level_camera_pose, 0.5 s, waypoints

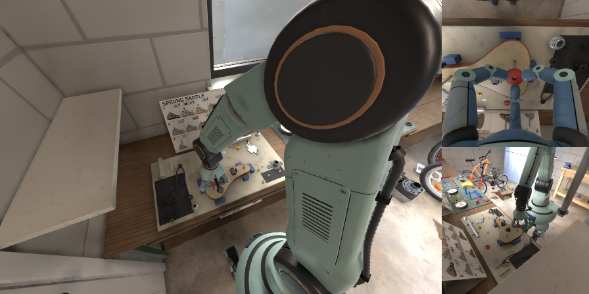R -35 588 283, 0 100 0, -99 0 14, 25, tips 0 -22 132, 17 9 132, -17 10 132. Base. Head -22 51. Camera 709, 0 77 63, 100 0 0
R491647321500600500401500514025t500500500i500500500m500500500 B500500500 E500500

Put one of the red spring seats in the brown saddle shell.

R491650321500600500401500514010t500504498i494496496m506496496
